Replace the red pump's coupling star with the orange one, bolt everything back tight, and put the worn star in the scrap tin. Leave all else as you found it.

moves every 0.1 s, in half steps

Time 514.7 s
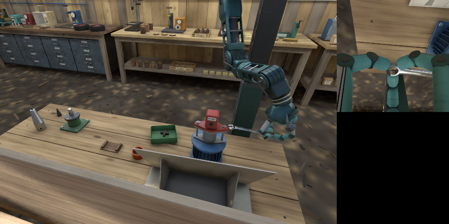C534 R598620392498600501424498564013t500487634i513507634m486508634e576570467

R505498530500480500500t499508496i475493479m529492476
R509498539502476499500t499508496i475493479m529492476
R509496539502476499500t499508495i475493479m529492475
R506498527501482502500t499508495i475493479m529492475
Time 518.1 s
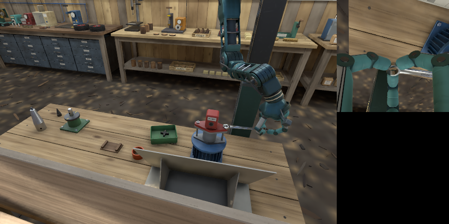C534 R595621398499600501415499553013t500487634i513507634m486508634e574573473

R484498458501530502500t499508496i475493479m529493476
R479498454501536502500t499508495i475493479m529493476
R476500453500538500500t499508495i475493479m529493476
R473500456498538501500t499508495i475493479m529493476
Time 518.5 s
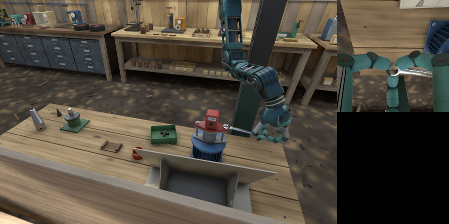C534 R592621389499600502430498571013t500487634i513507634m486508634e574569466

R471498459498536501500t499508496i475493479m529493476
R467498462498536501500t499508496i475493479m529493476
R464500464500536500500t499508496i475493479m529493476
R462500465500536500500t499508495i475493479m529493476
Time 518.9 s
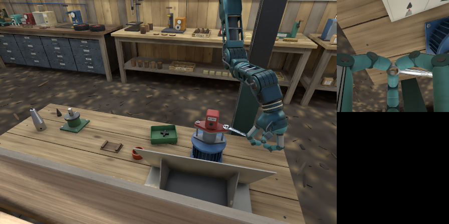C534 R584621380499600502455498589013t500487634i513507634m486508635e573565461

R460500469498536501500t499508495i475493479m529493476
R458498473498538501500t499508495i475493479m529493476
R464498478501532502500t499508495i475493479m529493476
R479500490501516502500t499508495i475493479m529493476
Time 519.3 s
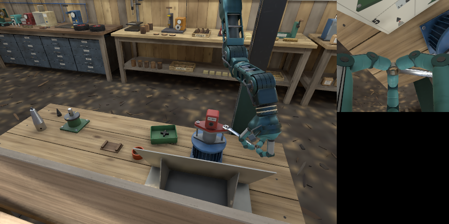C534 R577620374500600502477498597013t500487634i513507634m486508634e571562456

Rt499508496i475493479m529493476
Rt499508496i475493479m529493476
Rt499508496i475493479m529493476
Rt499508495i475493479m529493476
R502500503500496500500t499508495i475492479m529493476
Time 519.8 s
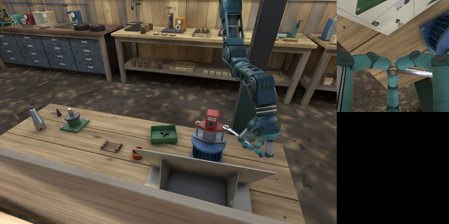C534 R576621374499600502478498598013t500487634i513507634m486508634e571562456

R506498506500494500500t499508495i475492479m529493476
R507498507500494500500t499508495i475492479m529493476
R506498506500494500500t499508496i475492479m529493476
R506500498t499508496i475492479m529493476
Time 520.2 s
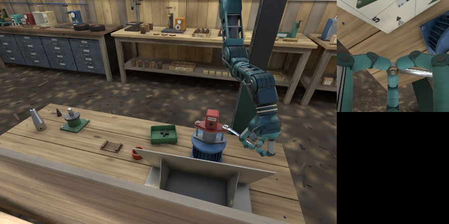C534 R578621375499600502474498597013t500487634i513507634m486508634e571562457

R509498492t499508496i475492479m529493476
R516496484t499508495i475492479m529493476
R527494490500492500500t499508495i475492479m529493476
R544494512500476500500t499508495i475492479m529493476
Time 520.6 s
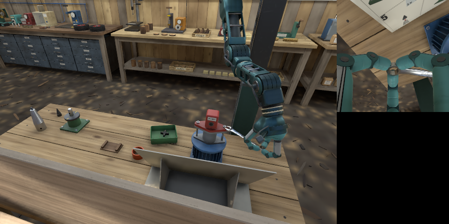C534 R581620373499600502472498596013t500487634i513507634m486508635e573560455

R555492533500460500500t499508496i475492479m529493476
R558494551500452500500t499508496i475492479m529493476
R554496560500450500500t499508496i475492479m529493476
R546500566502448499500t499508495i475492479m529493476
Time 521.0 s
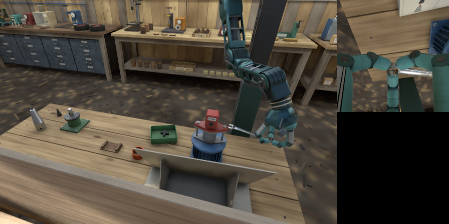C534 R594619384498600501439498579013t500487634i513507634m486508635e576566462

R540500567502448499500t499508495i475492479m529493476
R532500570502448499500t499508495i475492479m529493476
R524500573502450499500t499508496i475492479m529493476
R516500571503454501500t499508496i475492479m529493476
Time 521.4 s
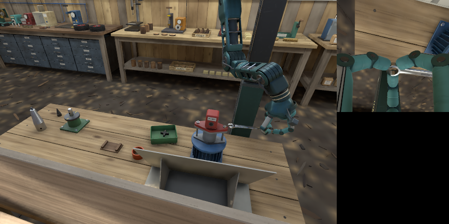C534 R601619399498600500413499550013t500487634i513507634m486508635e576572471

R509500564503458501500t499508496i475492479m529493476
R503502558502460499500t499508495i475492479m529493476
R499502546500468500500t499508495i475492479m529493476
R498500523t499508495i475492479m529493476
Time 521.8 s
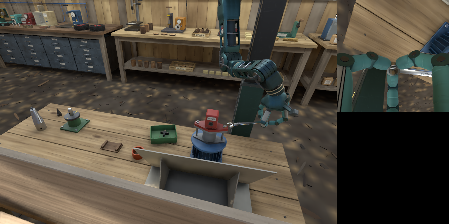C534 R601619410498600499404499527013t500487634i513507634m486508635e575576479

R499500506t499508496i475492479m529493476
R500500500503500501500t499508496i475492479m529493476
Rt499508496i475492479m529493476
Rt499508495i475492479m529493476
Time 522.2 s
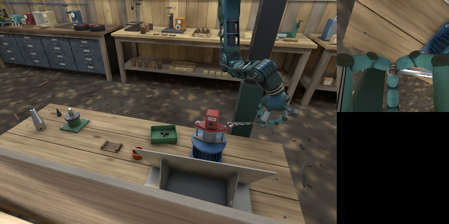C534 R601619411498600500403498526013t500487634i513507634m486508635e575576479

R497502499t499508495i475492479m529493476
R496506498501502502500t499508495i475492479m529493476
R495506496t499508496i475492479m529493476
R495504496500502500500t499508496i475492479m529493476
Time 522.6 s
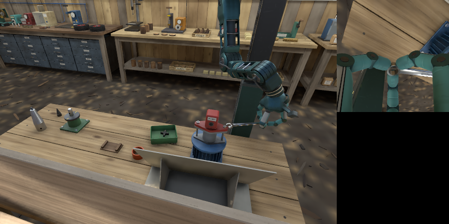C534 R600620410498600501404498527013t500487634i513507634m486508635e575575478

R493502497t499508496i475492479m529493476
R496502501t499508495i475492479m529493476
Rt499508495i475492479m529493476
Rt499508495i475492479m529493476
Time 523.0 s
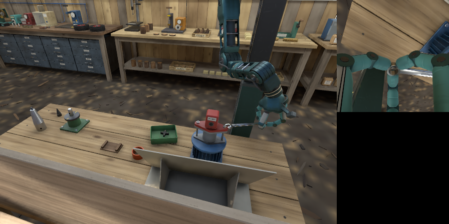C534 R600621410498600501404498527013t500487634i513507634m486508635e575576478

Rt499508495i475492479m529493476
Rt499508496i475492479m529493476
R503498501t499508496i475492479m529493476
R500496500t499508496i475492479m529493476
R497498499t499508495i475492479m529493476
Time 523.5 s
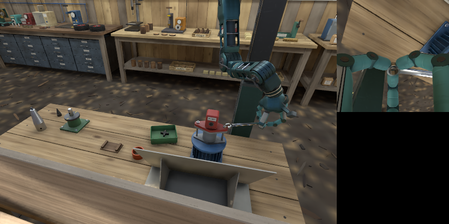C534 R600620410498600501404498527013t500487634i513507634m486508635e575576478

R493498497t499508495i475492479m529493476
R492500498t499508495i475492479m529493476
R492500498t499508496i475492479m529493476
R492500498t499508496i475492479m529493476
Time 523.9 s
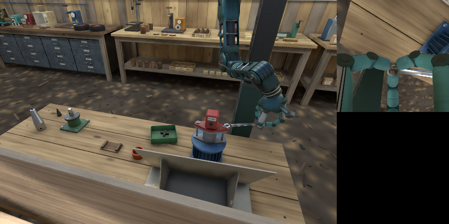C534 R598620409498600501404498527013t500487634i513507634m486508635e574575478

R491498497t499508495i475492479m529493476
R491498497t499508495i475492479m529493476
Rt499508495i475492479m529493476
R497500499t499508495i475492479m529493476
